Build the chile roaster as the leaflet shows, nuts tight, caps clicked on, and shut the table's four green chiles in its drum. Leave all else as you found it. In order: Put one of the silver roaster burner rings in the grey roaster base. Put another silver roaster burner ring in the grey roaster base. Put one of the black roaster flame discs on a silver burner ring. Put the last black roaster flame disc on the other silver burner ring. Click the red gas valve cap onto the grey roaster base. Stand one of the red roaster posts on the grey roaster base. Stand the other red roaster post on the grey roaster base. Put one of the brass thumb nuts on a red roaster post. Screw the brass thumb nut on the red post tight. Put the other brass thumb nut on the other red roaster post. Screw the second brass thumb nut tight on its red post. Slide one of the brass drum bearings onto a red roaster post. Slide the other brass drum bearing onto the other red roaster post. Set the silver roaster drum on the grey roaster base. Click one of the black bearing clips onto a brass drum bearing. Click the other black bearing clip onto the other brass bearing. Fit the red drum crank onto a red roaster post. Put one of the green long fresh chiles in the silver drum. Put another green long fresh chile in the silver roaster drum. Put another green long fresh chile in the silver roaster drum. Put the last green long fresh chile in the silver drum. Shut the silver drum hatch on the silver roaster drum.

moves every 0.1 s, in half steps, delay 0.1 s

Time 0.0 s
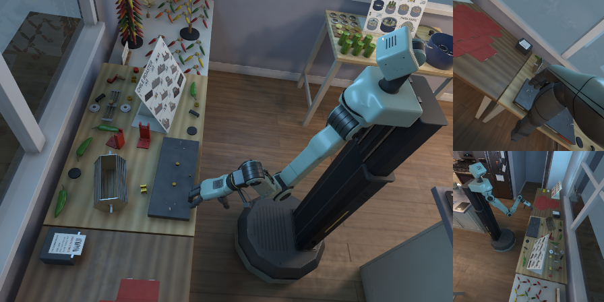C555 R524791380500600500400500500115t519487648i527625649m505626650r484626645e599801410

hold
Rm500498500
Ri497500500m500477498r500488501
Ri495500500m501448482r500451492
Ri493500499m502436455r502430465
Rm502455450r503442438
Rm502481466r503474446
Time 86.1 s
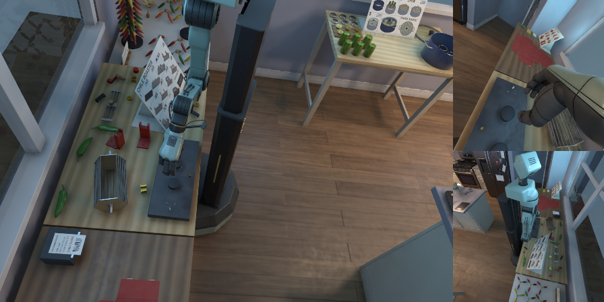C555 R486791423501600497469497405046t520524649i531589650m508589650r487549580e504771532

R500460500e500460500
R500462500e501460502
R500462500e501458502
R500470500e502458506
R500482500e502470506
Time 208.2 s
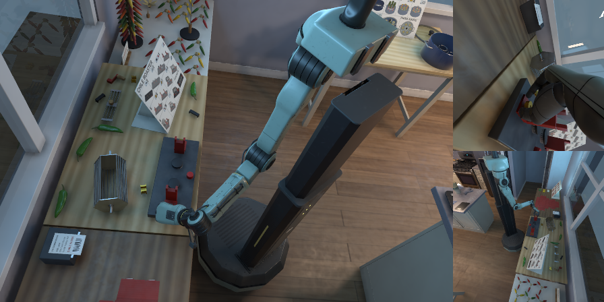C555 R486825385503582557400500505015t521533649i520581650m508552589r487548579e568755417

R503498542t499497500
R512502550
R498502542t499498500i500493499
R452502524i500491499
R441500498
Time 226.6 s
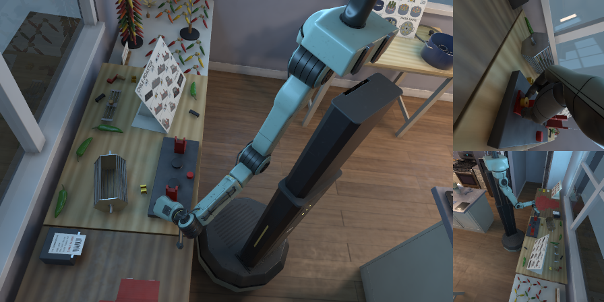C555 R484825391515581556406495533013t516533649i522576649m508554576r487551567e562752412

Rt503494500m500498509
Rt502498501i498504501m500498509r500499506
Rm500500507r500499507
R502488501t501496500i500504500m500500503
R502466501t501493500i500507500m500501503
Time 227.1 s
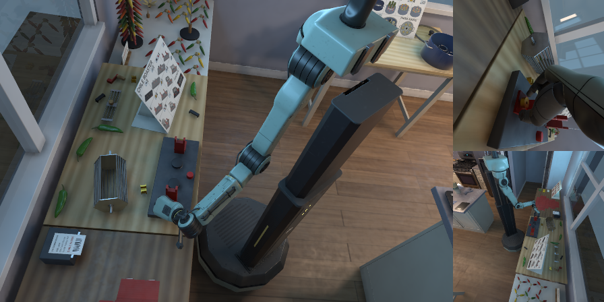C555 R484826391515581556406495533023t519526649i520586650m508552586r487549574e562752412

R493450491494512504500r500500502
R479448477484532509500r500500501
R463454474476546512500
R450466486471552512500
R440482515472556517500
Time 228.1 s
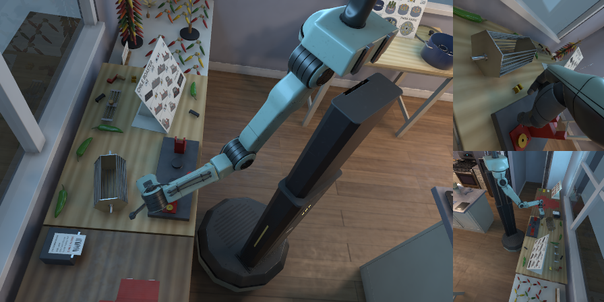C555 R462815401515598510453498588034t519520649i520592650m508553589r487548580e545746413

R463538571493532519500
R481534542494524515500
R494524519497514512500
R500512506500506506500
hold
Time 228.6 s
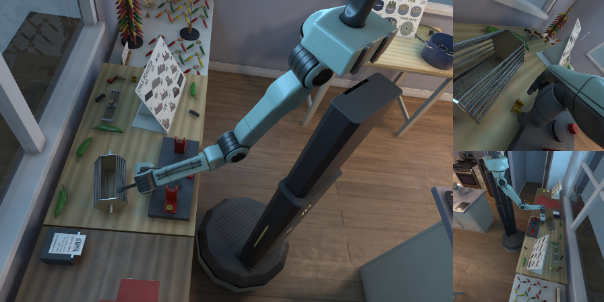C555 R453824417501600500479500598034t519520649i520592650m508553589r487548580e540745419

hold
hold
R500500500
hold
hold
R500516500
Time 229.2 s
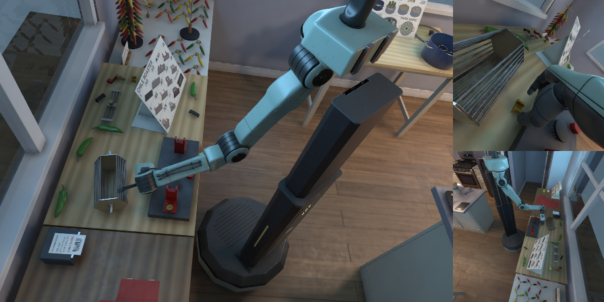C555 R453825417500600500480500598034t519520649i520592650m508553589r487548580e540745419

R499532502
R499536502
R500534500
R500532500
R500526500
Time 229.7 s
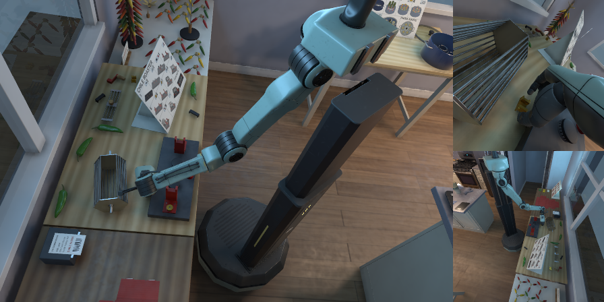C555 R453832417501600500480500598034t519520649i520592650m508553589r487548580e537743418

R500514500
hold
hold
Rt500503500i500498500
Rt500507500i500495500
Ri500495500
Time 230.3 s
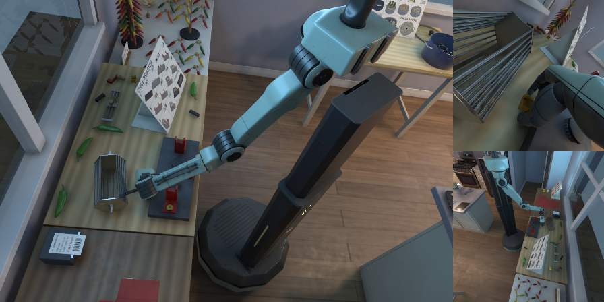C555 R453836417500600500480500598034t519520649i520592650m508553589r487548580e535742417

Rt500505500i500494500
Rt500504500i500494500
Rt500504500i500494500
Rt500504500i500494500
Rt500505500i501494500
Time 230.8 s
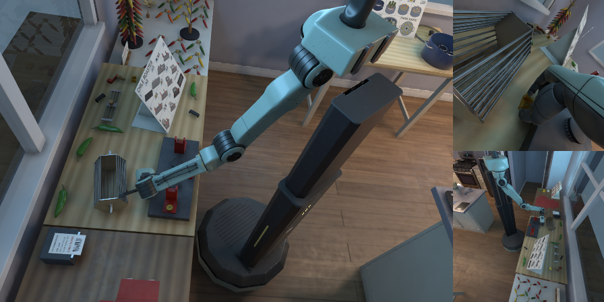C555 R453836417500600500480500598020t520529649i520583650m508553589r487548580e535742417

Rt500505500i501494500
Rt500505500i501494500
Rt500503499i500496499
Rt500508497i501491497m500500497r500500497
Rt501513496i502487496m500500496r500500496
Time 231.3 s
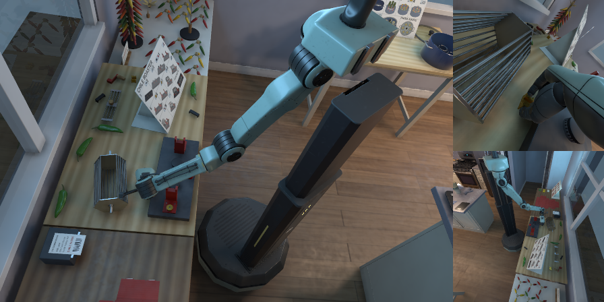C555 R453836417500600500480500598014t520532649i521578651m508553589r487548580e535742417

hold
R500496500t501514497m500500496r500500497
R500478500t501513497m500500496r500500497
R501460503500498500500m500500496r500500497
R500454517500488500500i501487496m500500496r500501497
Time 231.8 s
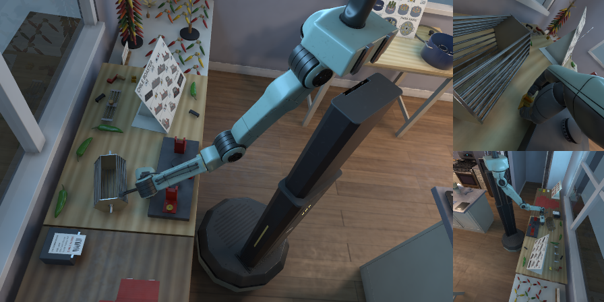C555 R453834417500600500480500598013t519533648i521577650m508553583r487548574e536743417

R497452533500478500500m500500496r500501497
R498454558500472500500
R498458585500470500500m500500497r500501497
R500464608500468500500
R502470617499466502500t502513497i502488497m500501498r500501498
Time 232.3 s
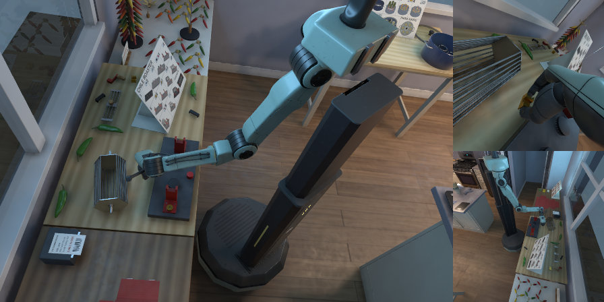C555 R452821432501600500457501590013t519533648i521577650m508553577r487550569e550751427

R510478620499464502500
R519484620502462501500
R525486614502462501500
R534490604501464503500
R539494596501466503500
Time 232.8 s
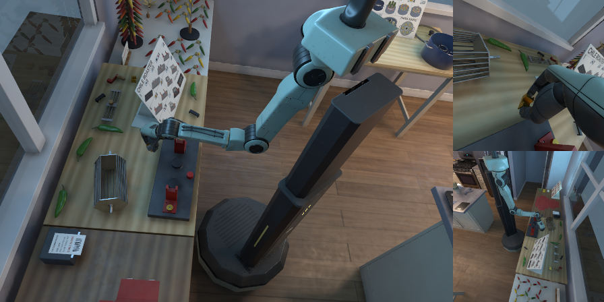C555 R457815464501600499429501570013t520533648i521577650m508554576r487551568e565756439

R547496588502466501500
R551496583502468501500r500501499
R558500581502470501500
R567504581502472501500
R573508581503474499500
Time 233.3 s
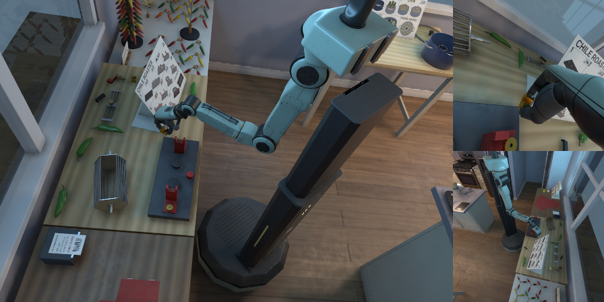C555 R471815488500600499411500545013t520533648i521577650m508554576r487552567e577758442

R576512578501474498500
R577516576500472500500
R577524572502472501500
R571530565503472499500
R550538546501472498500
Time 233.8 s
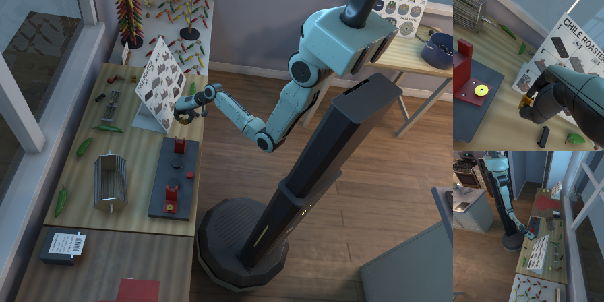C555 R490819507499600500403499523013t520533648i521577650m508554576r487552567e581758443

R528546526501476498500
R513550510501486498500
R504546501
R501542498
R500534500
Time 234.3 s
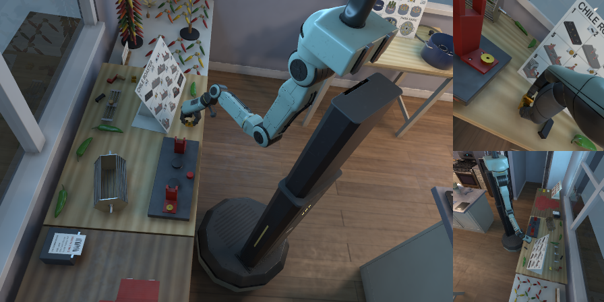C555 R498831514500600500400500506013t520533648i521577650m508554576r487552567e578757449

R500520500
hold
hold
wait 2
Rt501506499i501493499
Rt499500500i500499500
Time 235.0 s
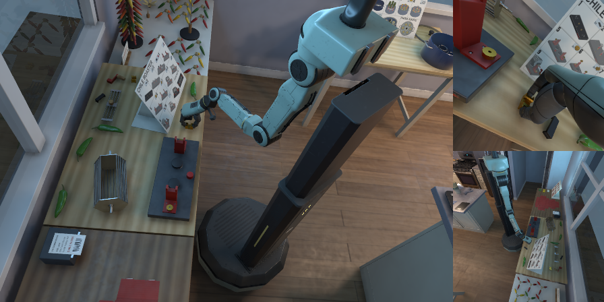C555 R498836514500600500400500506013t520533648i521577650m508554576r487552567e578757450

Rt500499500i500501500
hold
R502498501t500499500i500501500
Ri500501500
R500500500t500496500i499505500m500500501r500500501
Rt500492500i499510499m500499506r500498506
Rt500490500i499511499m500498509r500497508
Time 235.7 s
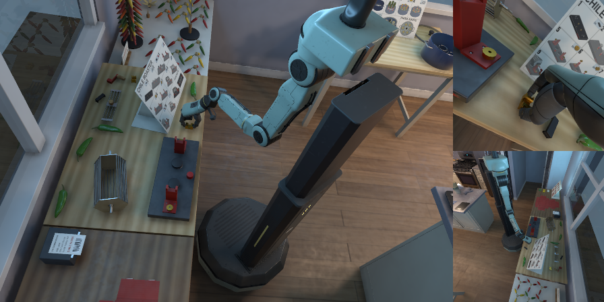C555 R498836514500600500400500506020t520529649i520582651m508554577r487551568e578757450

Rt500492500i500509500m500498509r500497508
Rm499500507r500499506
Rr500500504
R500498500m500501503r500500503
R500488500
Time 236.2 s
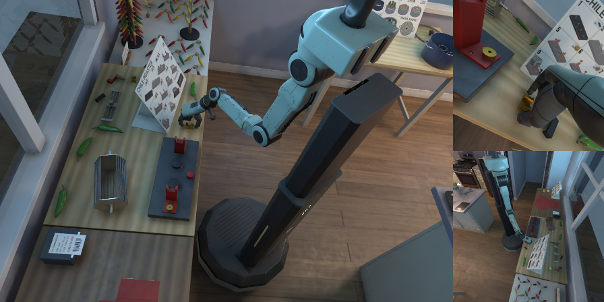C555 R498836514500600500400500506034t520520649i520593650m508552588r487548578e578757450

R500478500m500500501
R500474500
R503478499
R503488499
hold
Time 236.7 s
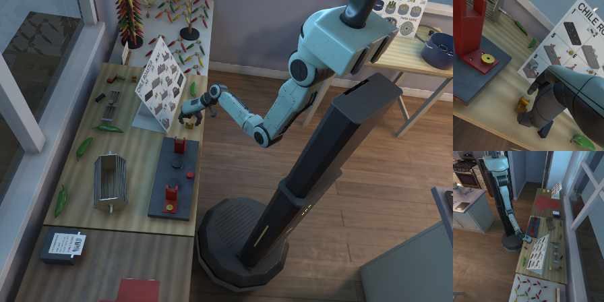C555 R498830514500600500400500506035t520519649i520593650m508553590r487548580e578757449

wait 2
Rt500497501i500505501m500500505
Rt500487502i503515502m499506526
Rt500476501i506521501m498533551
Rt500474498i507524498m500560551
Rt500482497i508517497m501563530
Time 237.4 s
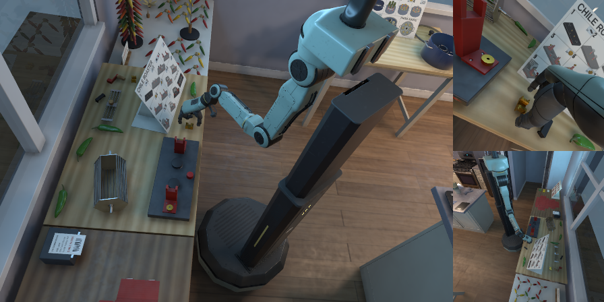C555 R498830514500600500400500506050t519510651i522604652m507554608r487548580e579757449

Rm503540508
Rt500496499m501518500
hold
hold
R497496501500514500500t500506501i500498500m500499499
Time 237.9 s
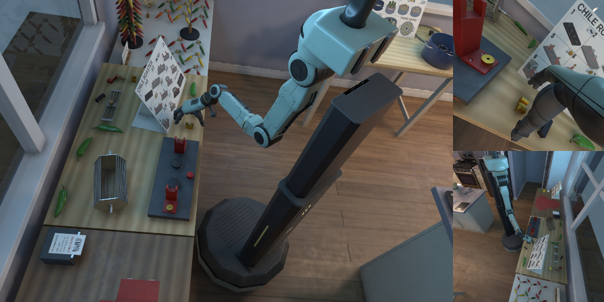C555 R498830514500600500400500506115t519487647i531625649m508625650r487548580e579757449

R497492501500528500500t500510502i500495501m500495500
R497488501501538498500t500512501i500492501m500492500
R497486501501546498500t500511500i500491500m500490500
R498486499500550500500t500510500i500490500m500489500
R497486501500548500500t500509500i500490500m500489500
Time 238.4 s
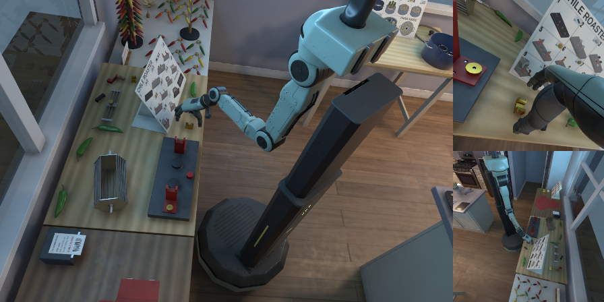C555 R498828514501600500406501533097t520500649i531616650m508617650r487548580e582758444

R499486502499548497500t500510500i500490500m500489500
R499486502498548499500t500510500i500490500m500490500
R500488500500548500500t500510500i500490500m500490500
R501490498500548500500t500509500i500490500m500489500
R501492498500550500500t500509500i500489500m500489500
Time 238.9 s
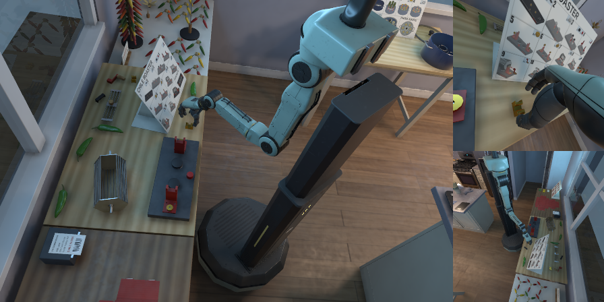C555 R498824514501600498431502572065t519516649i531599650m508600650r487548580e585758439

R500490500502550501500t500508500i500490500m500489500
R500488500502550501500t500501499i500498499m500499499
R501488498502552501500t500506499i500496499m500496499r500501497
R501494496501556498500t500501500i500498500m500498500r500501500
R501504496501554498500t500500501i500499500m500500501r500500501
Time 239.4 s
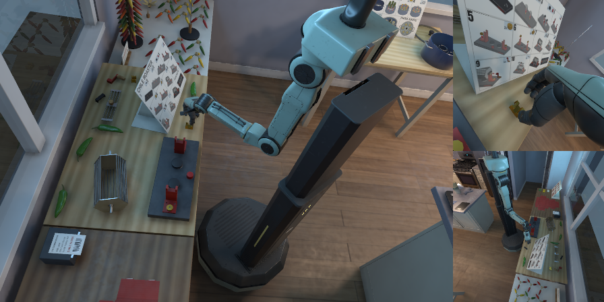C555 R498822514499600499468501595046t520524649i531588650m508589649r487548580e583758440

R499512497503540499500t500505499i500497500m500498500r500499500
R499516497501524498500t500501500i500499500m500499500r500500501
R500512500498512499500t500506499i500497500m500497499r500500499
Rt500498500i500501500m501500500r500500501
R500500500500500500500
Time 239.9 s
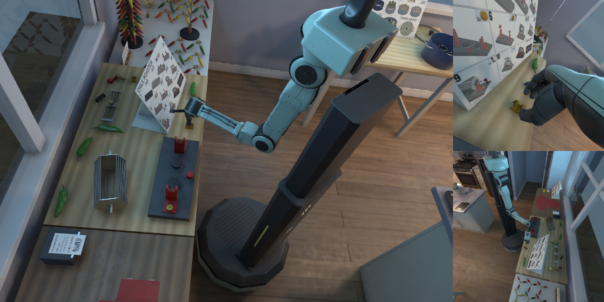C555 R498824514500600500505500600037t519529648i531585650m508585649r487548579e577758443

hold
hold
Rm499500500
hold
hold
R500516500
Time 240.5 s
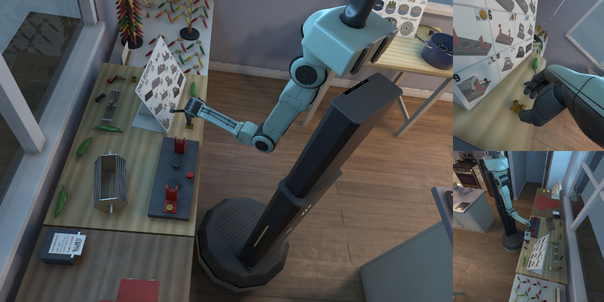C555 R498824514500600500505500600040t519527648i531586650m508586649r487548580e577758443

R500532500500502500500
R499538502
R499534502
R500532500
R501526498500500500500
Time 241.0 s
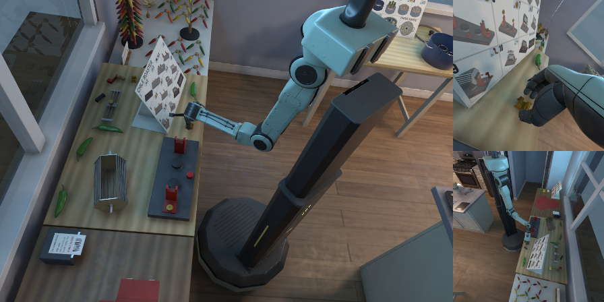C555 R498832514500600500506500600040t519527648i531586650m508586649r487548580e575758444

R503514499
R500504500
hold
R500500500
Rt500501500i500499500m500499500
Rt500504500i500496500m500495500
Rt500508500i500492500m500492500
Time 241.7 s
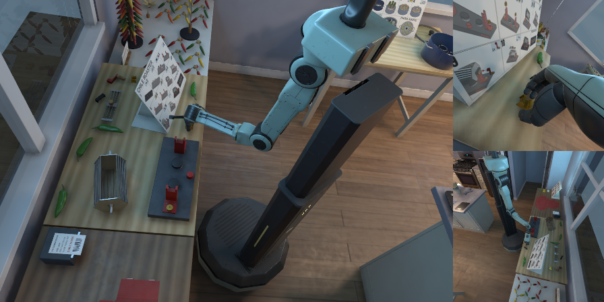C555 R498835514500600500506500600039t519527648i531585650m508585649r487548580e574757444

Rt500510500i500490500m500490500
Rt500502500i500499500m500499500r500500499
Rt501509498i499496499m500496499r500500497
Rt502518495i499491498m500491497r500500496
Rt502523493i499488497m500488496r500500496
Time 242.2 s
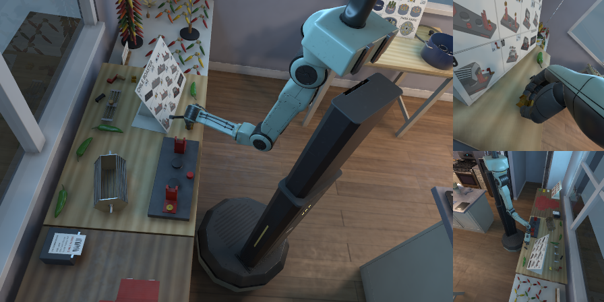C555 R498835514500600500506500600020t520538648i530577649m508576649r487548578e575757444

R500496500r500500496
R500480500t502521493i498488497m499489496r500500497
R499460497t502521493r500500497
R496444488497500501500r500501497
R494434472494500504500t502520493i499490496m500490496r500501497
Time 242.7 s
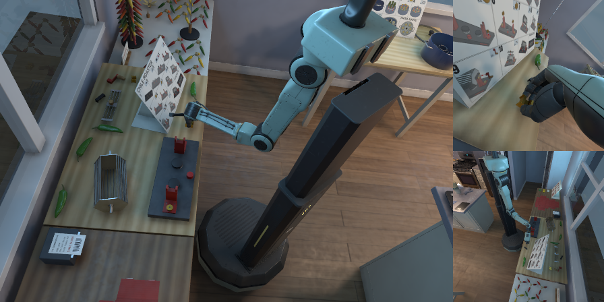C555 R498829513500600500506500600017t520539648i530575650m508574649r487548572e576758444

R489426446491500507500t501518494m500492496r500501497
R486424423489500506500t501516495i499492497m500492497
R484424412488500508500m499493497r500501498
R482424411486500507500t501517495m499492497r500502499
R483428409484498507500
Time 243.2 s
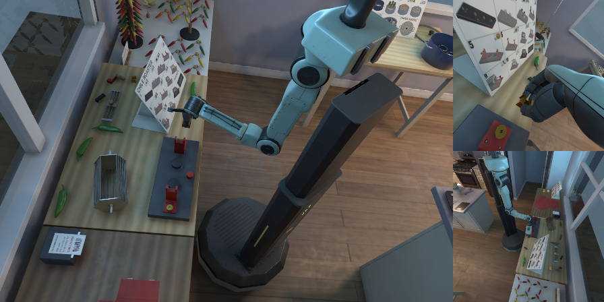C555 R494809495492599492506509599017t520539648i530575649m508575649r487550568e581758440

R482432406486498509500
R484442412486498507500
R487456424487498506500
R491484447490500504500
R495508470490500503500
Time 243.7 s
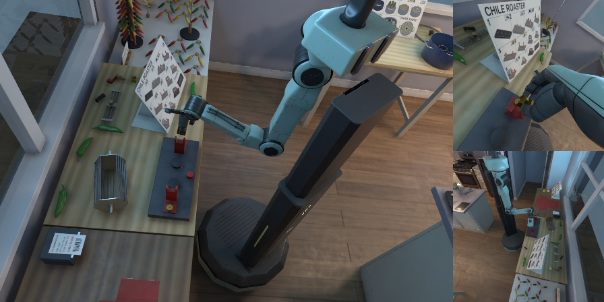C555 R490794472486597481504519598017t520539648i530575649m508575649r487552568e582758439

R496512488
R499506497497500501500
hold
hold
hold
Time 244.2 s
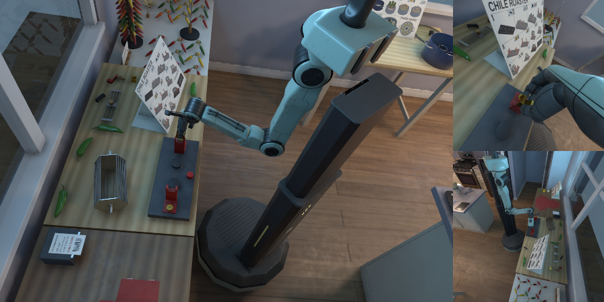C555 R489796469485596478504523597017t520539648i530575649m508575649r487552568e583758438

hold
hold
R499504502497496501500
R499508504497492503500
R499510502
R500508500
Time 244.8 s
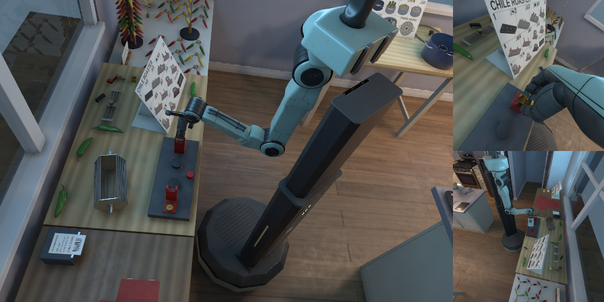C555 R489797469484596476501524597017t520539648i530575649m508575649r487552568e584758438

R504504500
R506500500
R502500501501500492500
R498500499500500483500
R494502500499500482500
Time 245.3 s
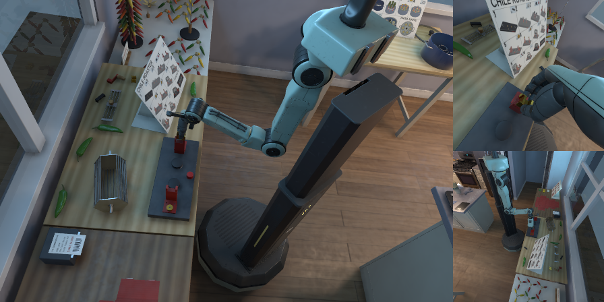C555 R490798469486596476501524597017t520539648i530575649m508575650r487552568e583758438

R494502500498500484500
R497500497498500488500t501515495r500500499
R497498492501500496500
R497498490513500499500
R499500487522498498500
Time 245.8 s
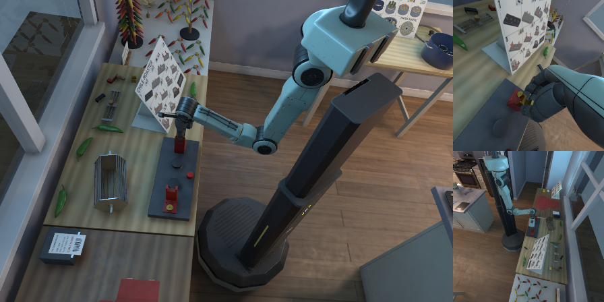C555 R489799469498597475504525597017t520539648i530575649m508575650r487552567e576758440

R498500484527500498500
R497502486526500500500
R499506491519500501500
R500508496511500500500t501516495m500491496
R501514498
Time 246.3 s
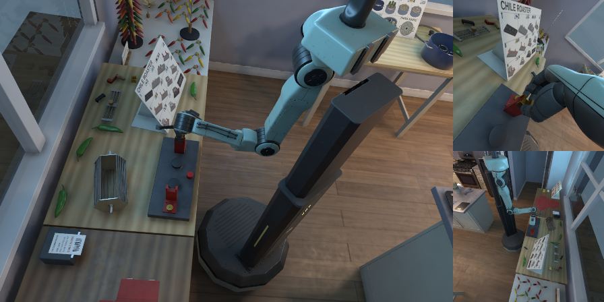C555 R489799467499600498504502600017t520540648i530576650m508575650r487551567e577758438

R498518499
R500516500
R500514500
R500512500
R500508500
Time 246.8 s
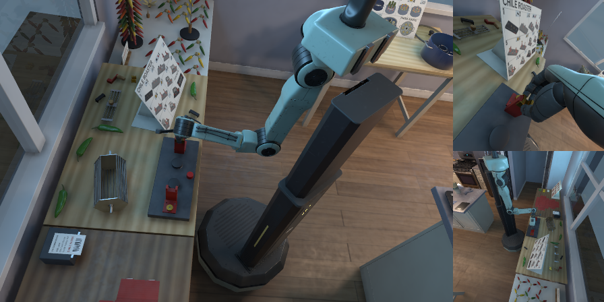C555 R489804467499600500504501600017t520539648i530575650m508575649r487551567e577758438

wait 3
Rt501517494i499490497m500490496
hold
hold
Rt500509498i499495499m499495499
R498500499t499500500i499500500m499500500
Rt500499500i500501500m500501500
hold
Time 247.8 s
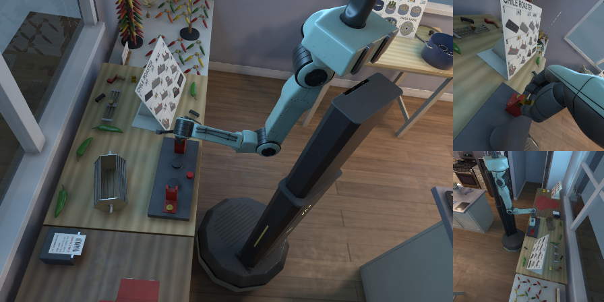C555 R488804467499600499504501600018t520538648i530576650m508575650r487551567e577758438

R499500497t500499500i500501500m500501500
Ri500501500
Rt500495500i500505500m500505500r500500501
Rt500490500i500510499m500510499r500498506
Ri500508500m500509500r500497508
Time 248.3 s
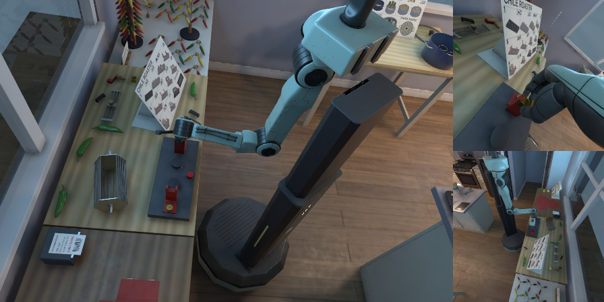C555 R488804467499600499504501600027t519534648i530580650m508580650r487551568e577758438

Ri500503500m500504500r500497508
R501496503t500498501r500499506
R501478503r500500504
R506460500
R535462499
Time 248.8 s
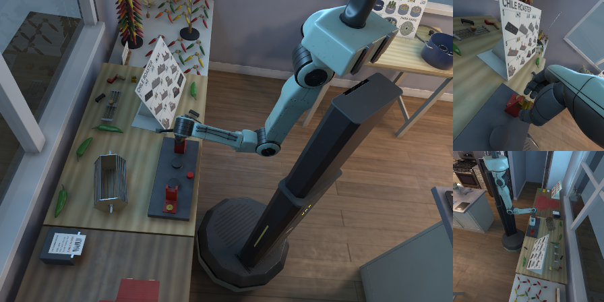C555 R488801467499600499504501600040t519527649i530586650m508586649r487548578e577758438

R570474498r500500501
R599488490
R615500482
R610506469
R591508457
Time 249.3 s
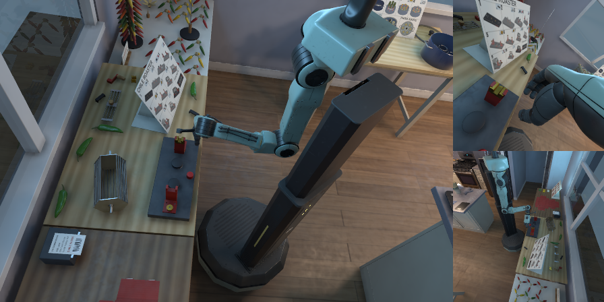C555 R511796464498600500504501600040t519527649i530586650m508586649r487548580e596758438

R565512461
R543514474
R520510487498500499500
hold
hold
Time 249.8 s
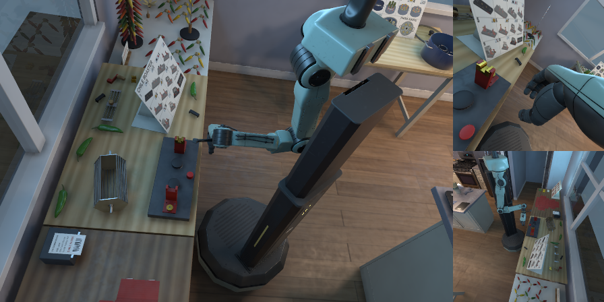C555 R524799457498600500504500600040t519527649i530586650m508586649r487548580e612755443

hold
hold
hold
B500500495
B500500487
B500500478
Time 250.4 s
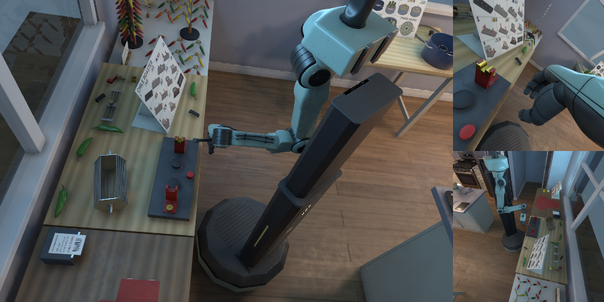C555 R524799457498600499504501600040t519527649i530586650m508586649r487548580e611755443

B500500470
R502500501 B500500462
B500500454
B500500448
B500500443
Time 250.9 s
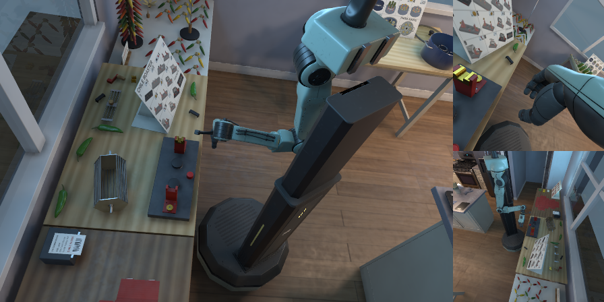C555 R529799466498600499517501599040t519527649i530586650m508586649r487548580e614755441

B500500439
B500500437
B500500435
B500500435
B500500436
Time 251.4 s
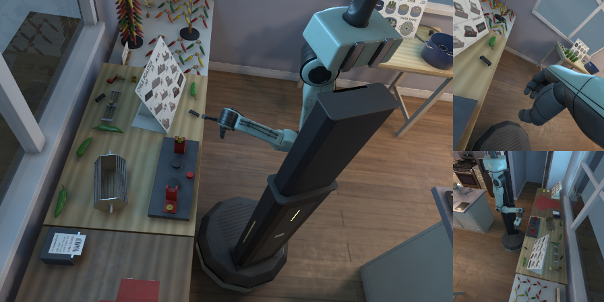C555 R541799481498600500539501592040t519527649i530586650m508586649r487548580e618755437

B500500439
B500500442
B500500447
B500500453
B500500460
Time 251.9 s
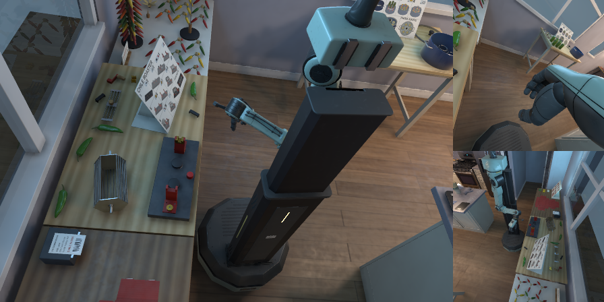C555 R556799492498600500559501581040t519527649i530586650m508586649r487548580e621755432

B500500467
B500500476
B500500485
R498500501
B501500501
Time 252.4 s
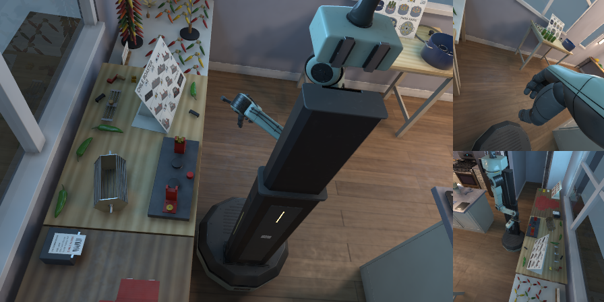C555 R564799497498600500568501574040t519527649i530586650m508586649r487548580e622755430

B503500506
R500500500 B506500512
B509500517
B512500521
B515500526
